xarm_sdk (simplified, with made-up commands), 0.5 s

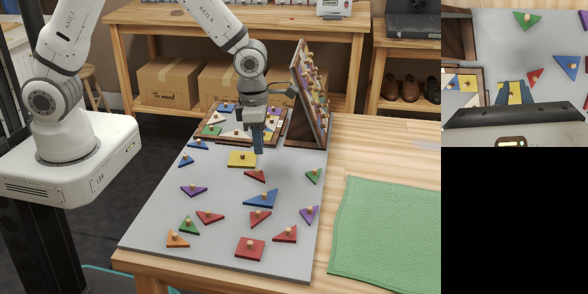R 544 102 968, 8 2 -100, 15 -99 -1, 22. Base. Camera 752 -755 1504, -29 80 -52, 95 31 -5
arm.set_servo_cartesian([543.7, 102.3, 968.0, -179.5, -4.9, 8.3])
arm.set_gripper_position(167)
base.move(0.0, 0.0, 0.0)

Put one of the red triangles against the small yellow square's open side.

arm.set_servo_cartesian([551.6, 51.1, 956.7, -180.0, -0.1, 8.8])
base.move(0.1, 0.0, 0.0)
